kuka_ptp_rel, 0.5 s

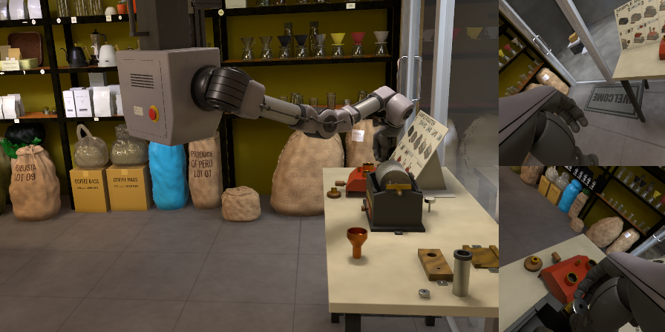R joints 62 7 41 36 -86 -58, 703 -255 179, -3 1 -100, 55 83 -1, 18, tips 13 28 124, 22 62 125, 5 62 126, -12 43 55, -28 40 51. L joints 28 48 124 49 -104 25, 496 410 345, -1 -1 -100, -100 0 1, 40, tips 15 -19 124, 23 -74 125, 5 -75 126, -13 -75 122, -34 -75 109. Torso joints 478. Base. Camera -786 -1245 662, 63 73 -27, 75 -66 -5

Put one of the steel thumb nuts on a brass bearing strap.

R: PTP_REL {A1 0.01, A2 -0.08, A3 -1.70, A4 0.02, A5 1.40, A6 -0.95}
R: GRIP(3.4)
R: SET_thumb({thumb_x 1.5, thumb_y 0.2, thumb_z -0.1})
R: SET_index({index_x -0.1, index_y -1.3, index_z -1.4})
L: GRIP(40.3)
